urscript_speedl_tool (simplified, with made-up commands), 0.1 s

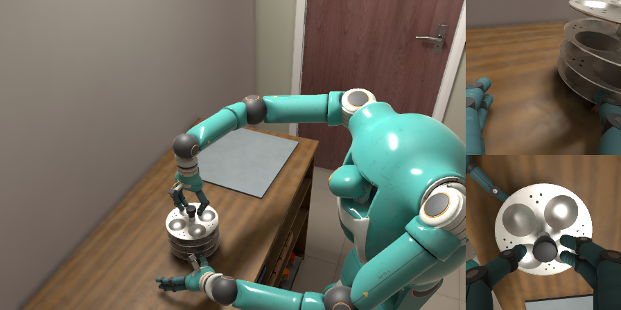R -153 918 1000, -2 100 1, -86 -2 50, 42, tips 0 -30 145, 12 29 146, -12 29 146. L -185 1054 874, -60 44 67, 74 -1 67, 126, tips 0 75 145, 12 -74 147, -12 -74 147. Base. Camera 1091, -2 58 81, 100 3 0

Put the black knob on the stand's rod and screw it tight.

right: speedl(in_tool([-0.006, -0.003, 0.004, -0.02, 0.04, -2.04]), a=5)
right: rq_move(169)
right: set_thumb([0.000, 0.000, 0.000])
right: set_index([0.000, 0.000, 0.000])
right: set_middle([0.000, 0.000, 0.000])
left: speedl(in_tool([0.000, 0.000, 0.000, 0.00, 0.00, 0.00]), a=5)
left: rq_move(0)
left: set_thumb([0.000, 0.000, 0.000])
left: set_index([0.000, 0.000, 0.000])
left: set_middle([0.000, 0.000, 0.000])
set_base([0.000, 0.000, 0.00])
